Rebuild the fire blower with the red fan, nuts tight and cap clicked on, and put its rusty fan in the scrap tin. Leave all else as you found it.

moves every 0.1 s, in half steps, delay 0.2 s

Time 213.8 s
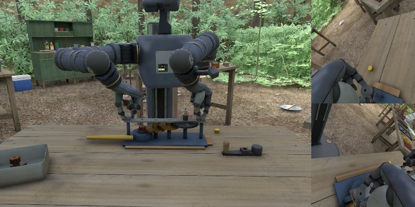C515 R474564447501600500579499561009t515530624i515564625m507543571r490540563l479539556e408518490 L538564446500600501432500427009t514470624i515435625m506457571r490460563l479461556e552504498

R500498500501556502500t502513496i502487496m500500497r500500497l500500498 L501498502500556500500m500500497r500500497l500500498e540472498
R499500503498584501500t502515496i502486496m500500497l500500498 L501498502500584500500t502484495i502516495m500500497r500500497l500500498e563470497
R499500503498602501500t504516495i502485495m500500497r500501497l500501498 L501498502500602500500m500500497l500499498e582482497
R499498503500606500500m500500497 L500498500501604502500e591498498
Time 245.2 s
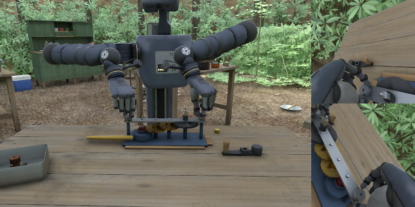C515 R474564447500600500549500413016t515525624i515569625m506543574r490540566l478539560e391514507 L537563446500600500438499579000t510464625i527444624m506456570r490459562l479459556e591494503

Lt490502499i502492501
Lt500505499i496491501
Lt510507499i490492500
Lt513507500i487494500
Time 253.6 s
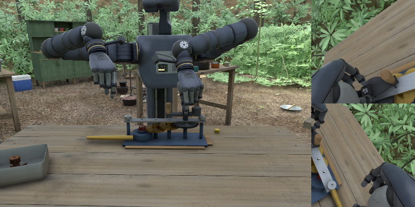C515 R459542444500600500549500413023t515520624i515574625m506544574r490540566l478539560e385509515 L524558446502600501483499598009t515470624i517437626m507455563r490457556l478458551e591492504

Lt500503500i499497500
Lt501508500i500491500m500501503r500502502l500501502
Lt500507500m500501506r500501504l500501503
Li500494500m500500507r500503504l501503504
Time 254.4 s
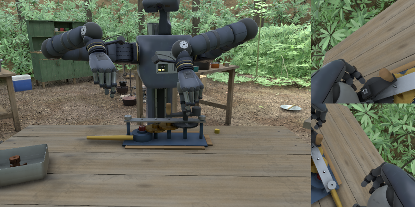C515 R459542444500600500549500413023t515520624i515574625m506544574r490540566l478539560e385509515 L524558446502600501483499598023t515480624i515427626m507456572r490459562l479460557e591492504

Lr500500502l500500502
Lr500500502
hold
L500490500
L500472500i500502500
L515460507500502500500t500497500i500504499
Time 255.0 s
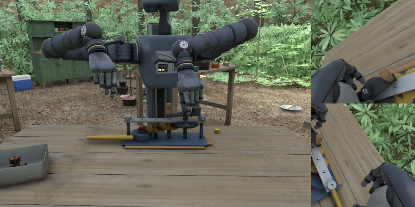C515 R459542444500600500549500413023t515520624i515574625m506544574r490540566l478539560e385509515 L524558446502600501483499598024t515480624i515427626m507456574r490460566l478461560e591491504

L539460519498506501500t501489498i502512497m500500498r500500498l501500498
L563476532499510503500t500497500i500504499m499500500r500500499l501500500
L581502540501514502500t499502501i499496501r500500501
L587524544501516502500r500500501l500500501
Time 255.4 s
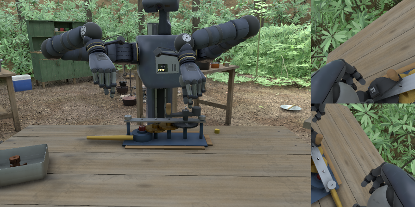C515 R459542444500600500549500413023t515520624i515574625m506544574r490540566l478539560e385509515 L529551448502600500486500599013t516474623i516435624m507456573r490460565l479461559e600488509

L586538542501516502500m500500501e591518553
L577552539501514502500t500501500i500499500
L564562534500510500500
L548572525500508500500
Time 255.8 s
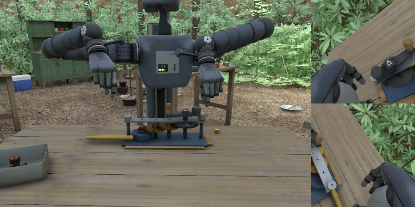C515 R459542444500600500549500413023t515520624i515574625m506544574r490540566l478539560e385509515 L547556457500600500497500600020t515478625i515429625m506456574r490460566l479461560e619492520

L534578515500506500500
L521572509
L510556505
L503534503
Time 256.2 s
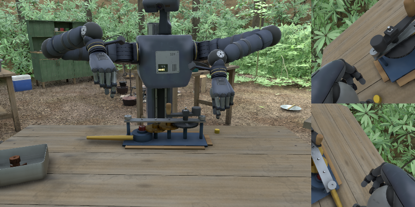C515 R459542444500600500549500413023t515520624i515574625m506544574r490540566l478539560e385509515 L557572462500600500502500600021t515478624i515429625m506456574r490460566l479461560e626501524

L500514500
L500502500500502500500
hold
hold
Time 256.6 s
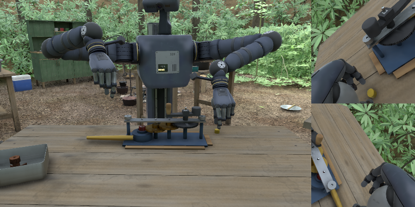C515 R459542444500600500549500413023t515520624i515574625m506544574r490540566l478539560e385509515 L557578463500600500502500600021t515478624i515429625m506456574r490460566l479461560e627504523

L500502500
L500510500
L498518501
L498520501
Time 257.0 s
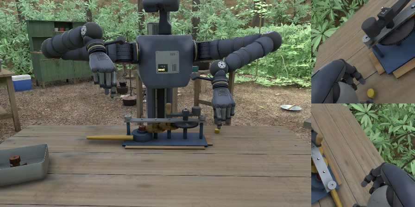C515 R459542444500600500549500413023t515520624i515574625m506544574r490540566l478539560e385509515 L557578463500600500503500600021t515478624i515429625m506456574r490460566l479461560e627504523

L500520500t500495500i500504500
L500518500t500494500
L500514500i500505500
L500508500t500495500i500505500
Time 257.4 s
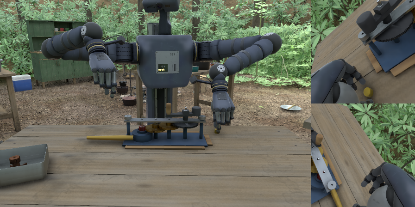C515 R459542444500600500549500413023t515520624i515574625m506544574r490540566l478539560e386509515 L557583463500600500503500600017t515475624i515431625m506456574r490460566l479461560e626507522

Lt500496500i500505500
Lt500496500i500505500
Lt500495500i500505500
Lt500495500i500506500
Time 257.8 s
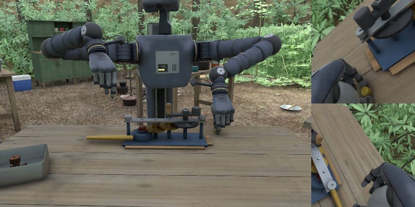C515 R459542445500600500549500413023t515520624i515574625m506544574r490540566l478539560e385509515 L557584463500600500503500600009t515470625i515436626m506456574r490460566l479461560e626508522

Lt500497499i500504499
L500500500t501492497i502510497m500500498r500500498l500500499
L500494500t502486495i503515494m500500497r500500497l500500497
L500482500t502484494i503515494m500500497r500500497
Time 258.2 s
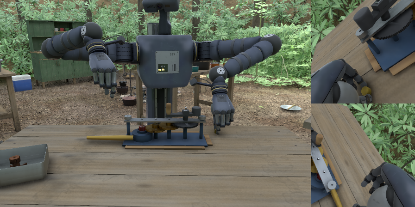C515 R459542444500600500549500413023t515520624i515574625m506544574r490540566l478539560e385509515 L557584463500600500503500600006t515468625i515438626m506456574r490460566l479461560e626508522

L497458499502498499500t501484495i502515495m500500497r500500497l501500497
L492436497m500500497r500500497e495456504
L481420490500498500500m500500497r500500497l501499498e485448499
L468416484500496500500m500500497r500500497l500500498
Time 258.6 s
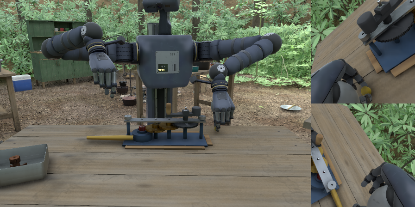C515 R459542444500600500549500413023t515520624i515574625m506544574r490540566l478539560e385509515 L557578463500600500502499600004t515467624i516439625m506456570r490460562l479461556e626502523

L455420476500494500500
L440428471500492500500m500500497r500499497l500500498
L427438466500490500500
L418444458500488500500m500500497r499499498l500499498
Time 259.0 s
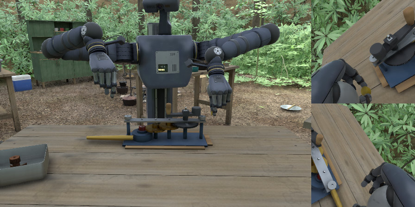C515 R459542445500600500549500413023t515520624i515574625m506544574r490540566l478539560e386509515 L549561459500600500499500600004t515467624i516439626m506456567r491460559l479460554e618493519

L413450456500488500500
L416460459500488500500t502485495m500499498r499499499l500499499
L437488470500490500500e429490471
L461514481498494501500e452502480
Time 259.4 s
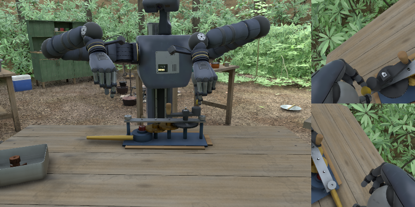C515 R459542444500600500549500413023t515520624i515574625m506544574r490540566l478539560e386509515 L532549450500600501490499600004t515467624i516439626m506456564r490459557l478459551e599488509

L481520490
L495514498
L500506500
hold
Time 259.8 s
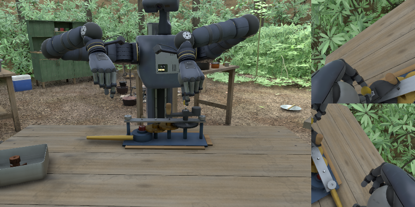C515 R459542444500600500549500413023t515520624i515574625m506544574r490540566l478539560e386509515 L524551446500600500487500599005t515467624i516439626m506455563r490458556l478459551e593488506

hold
hold
L503504501498500501500
L501506504497500503500
L501510504497500503500
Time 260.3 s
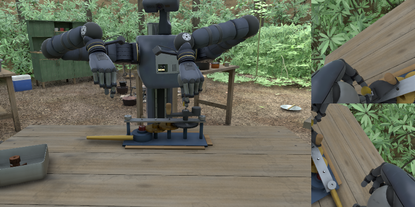C515 R459542444500600500549500413023t515520624i515574625m506544574r490540566l478539560e386509515 L524552446500600500487500599005t515467624i516439626m506455563r490458556l478459551e593489506

L501510502
L500510500
L500510500
hold
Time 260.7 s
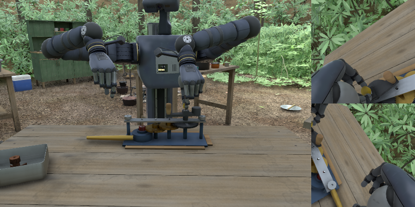C515 R459542444500600500549500413023t515520624i515574625m506544574r490540566l478539560e386509515 L524554446498600498487502599005t515467624i516439626m506455563r490458556l478459551e594490506

hold
L500500500
hold
Lt501488497i502512496r500499500
Lt500496499i500504499
